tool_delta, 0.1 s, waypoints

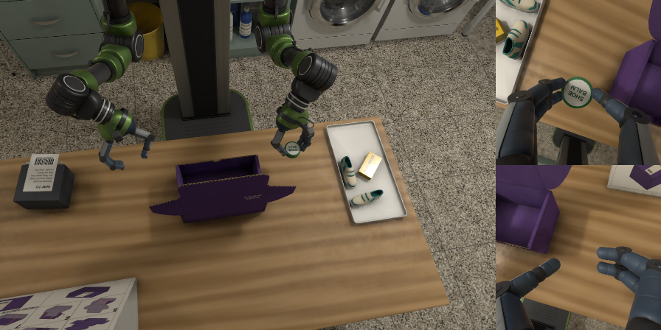R -260 876 404, 26 81 -53, -89 -2 -46, 48, tips 0 -33 129, 12 32 130, -12 32 131. L 177 884 467, 15 94 -30, -90 1 -43, 38, tips 0 28 145, 12 -27 147, -12 -29 147. Base. Camera 1010, 5 91 42, 100 -6 0

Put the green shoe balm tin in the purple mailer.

R501500500500500501501t500500500i500499500m500500500 L489615495495500514486t500484495i500513497m500514496 B500500500
